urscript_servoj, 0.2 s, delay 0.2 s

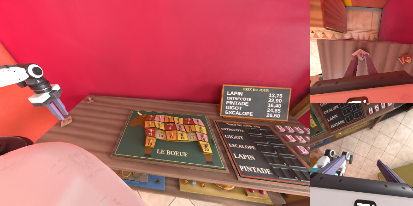R joints -5 115 30 110 -57 103 -149, 335 -382 269, 0 0 -100, 0 -100 0, 128. L joints 73 115 -84 80 99 -82 96, 176 720 50, 0 0 -100, 76 65 0, 29. Torso joints 268. Base. Head 36 38. Camera 140 51 470, 64 46 -62, 59 -81 0
servoj([-0.0804, 2.0039, 0.5293, 1.9147, -1.0025, 1.7962, -2.5947]) # right
rq_move(0) # right
servoj([1.2683, 1.9988, -1.4615, 1.3876, 1.7217, -1.4307, 1.6681]) # left
rq_move(198) # left
set_torso([0.268])
set_base([0.000, 0.000, 0.0000])
set_head([0.6276, 0.6631])

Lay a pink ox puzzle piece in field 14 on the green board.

servoj([1.2680, 1.9919, -1.5283, 1.3861, 1.7343, -1.3662, 1.6629]) # left
set_base([0.000, 0.000, -0.0001])
set_head([0.6256, 0.6630])
